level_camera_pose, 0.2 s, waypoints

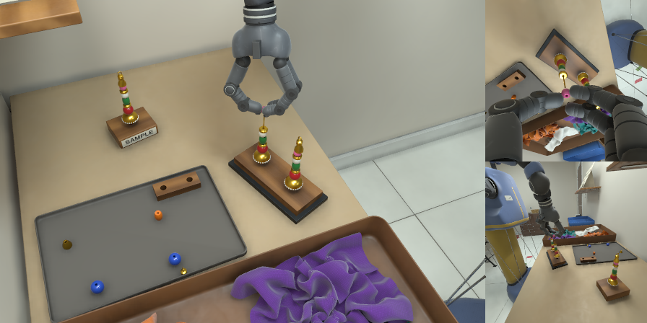R 48 633 693, 7 93 -35, 97 -14 -19, 5, tips 0 -16 159, 15 14 160, -15 10 159. Base. Camera 820, 1 75 66, 100 -1 0
R512658423507593465597486481005t500500500i500500500m500500500 B500500500

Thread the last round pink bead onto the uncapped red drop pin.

R512659423507593465597486481002t500502499i500497499
